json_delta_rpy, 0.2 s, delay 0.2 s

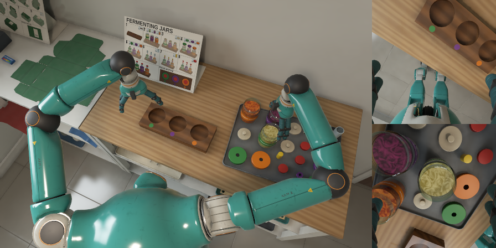R 349 -535 198, 0 0 -100, -100 0 0, 126, tips 0 -75 146, 12 74 147, -12 74 147. L 439 -14 303, 0 0 -100, 0 -100 0, 126, tips 0 75 145, 12 -74 147, -12 -74 147. Base. Camera -73 -181 1088, 46 1 -89, -11 -99 -7

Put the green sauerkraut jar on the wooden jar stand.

{"right": {"position": {"x": -4.5, "y": 0.9, "z": -20.4}, "grip": 0.90, "thumb": {"thumb_x": 0.0, "thumb_y": 11.0, "thumb_z": 0.0}, "index": {"index_x": 0.0, "index_y": -11.0, "index_z": 0.0}, "middle": {"middle_x": 0.0, "middle_y": -11.0, "middle_z": 0.0}}}
